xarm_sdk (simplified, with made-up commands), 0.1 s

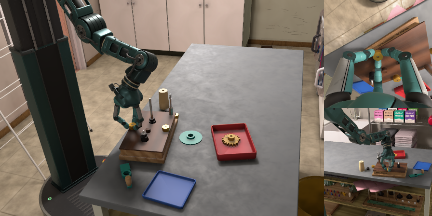R 508 -33 65, 0 0 -100, 54 84 0, 20, tips 0 -18 151, 16 9 151, -16 9 152. Base. Camera 1318 -664 747, -61 59 -52, 73 68 -7
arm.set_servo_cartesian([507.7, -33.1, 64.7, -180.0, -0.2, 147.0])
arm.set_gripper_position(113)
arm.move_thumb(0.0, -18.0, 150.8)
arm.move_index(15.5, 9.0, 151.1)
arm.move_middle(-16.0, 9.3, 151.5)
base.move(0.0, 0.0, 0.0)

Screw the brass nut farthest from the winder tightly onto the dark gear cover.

arm.set_servo_cartesian([508.0, -32.8, 64.7, -180.2, -0.2, 146.5])
arm.set_gripper_position(74)
arm.move_thumb(0.0, -17.5, 150.3)
arm.move_index(14.6, 8.0, 150.7)
arm.move_middle(-15.1, 8.3, 151.1)
